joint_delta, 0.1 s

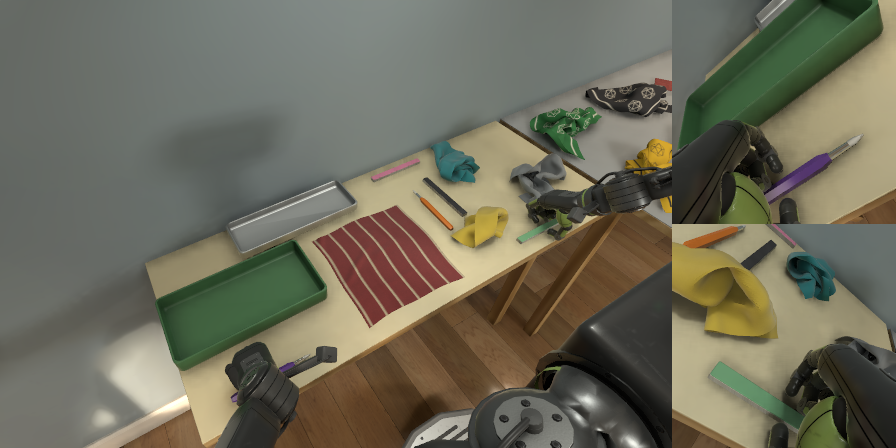R joints -55 101 14 126 20 -39 85, 372 -352 782, 0 0 -100, 100 -2 0, 16, tips 17 25 106, 17 69 108, 6 44 74, -10 40 66, -22 39 59. L joints 64 88 -99 123 -151 40 -111, 373 371 776, -1 0 -100, -100 -3 1, 15, tips 17 -26 106, 17 -68 107, 6 -43 74, -10 -40 66, -22 -39 60. Torso joints 377. Base. Camera 53 390 1515, 59 -32 -74, -50 -87 -2

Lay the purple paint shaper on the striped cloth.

R499498499500497501500501t501500501i500500500m500500499r500500501l500500500 L498498499498497499503501t500500500i500500500m500500501r500500500l500500500 B500500500
